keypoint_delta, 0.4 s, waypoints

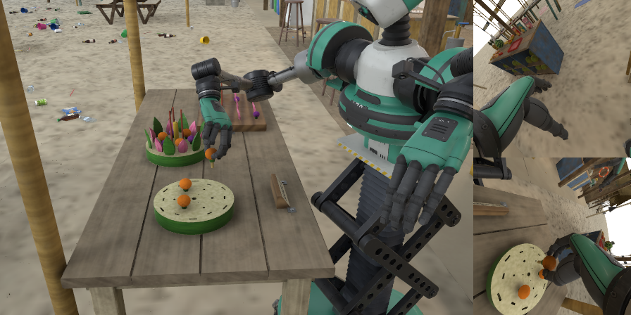R -64 467 958, -28 94 -19, 59 1 -81, 30, tips 16 24 124, 24 68 125, 7 69 125, -10 41 61, -21 40 56. L 259 331 507, 1 100 0, 73 0 69, 96, tips 15 12 123, 21 -106 124, 4 -106 125, -13 -107 122, -28 -104 102. Base. Camera 612, 0 45 89, 100 0 0

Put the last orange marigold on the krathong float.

R501563484509501490490500512t500503499i500499500m500499500r500500500l500500500 L500500500 B500500500
